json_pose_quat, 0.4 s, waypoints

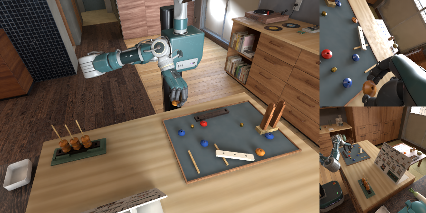R 421 -174 971, 10 -17 -98, 91 42 2, 28, tips 16 25 124, 23 67 126, 7 68 126, -10 41 63, -21 39 57. Base. Camera 980 -398 1444, -74 20 -64, 30 95 -6
{"arm": {"position": [0.421, -0.174, 0.971], "rotation": [0.088, 0.534, 0.839, -0.047], "gripper": 0.028, "thumb": [0.016, 0.025, 0.124], "index": [0.023, 0.067, 0.126], "middle": [0.007, 0.068, 0.126], "ring": [-0.010, 0.041, 0.063], "little": [-0.021, 0.039, 0.057]}, "base": [0.000, 0.000, 0.000]}

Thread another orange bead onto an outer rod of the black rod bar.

{"arm": {"position": [0.416, -0.279, 0.995], "rotation": [0.085, 0.580, 0.809, -0.052], "gripper": 0.025, "thumb": [0.016, 0.027, 0.124], "middle": [0.007, 0.066, 0.125], "little": [-0.021, 0.040, 0.058]}}
